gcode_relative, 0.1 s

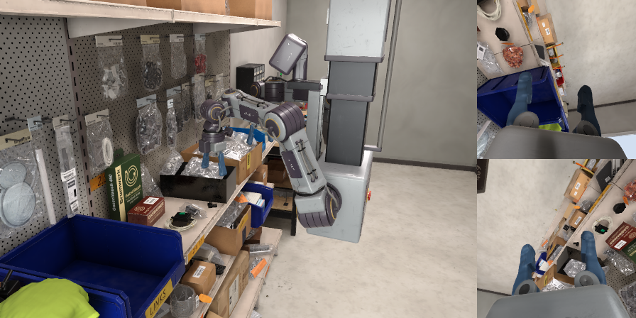R 304 -66 393, 0 0 -100, 67 74 0, 72. L 367 189 363, 0 -1 -100, -91 42 -1, 72. Base. Camera -107 1167 768, 35 -88 -33, -93 -38 1

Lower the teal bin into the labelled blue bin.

M100 (base) 2.2 -24.1 -0.4
